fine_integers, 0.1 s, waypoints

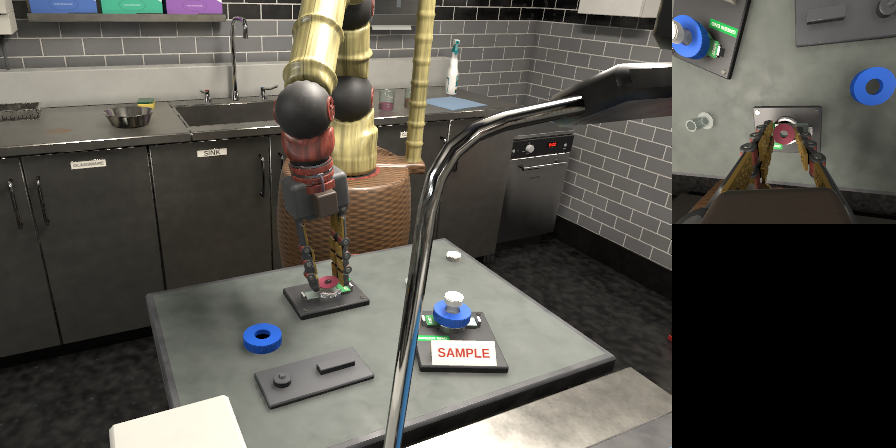R 614 -68 53, -5 14 -99, 37 -92 -15, 34. Base. Camera 1378 -98 486, -91 5 -41, 4 100 3
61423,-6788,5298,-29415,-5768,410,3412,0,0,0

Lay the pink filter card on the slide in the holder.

61530,-6794,4847,-29489,-5724,360,3209,59,0,0
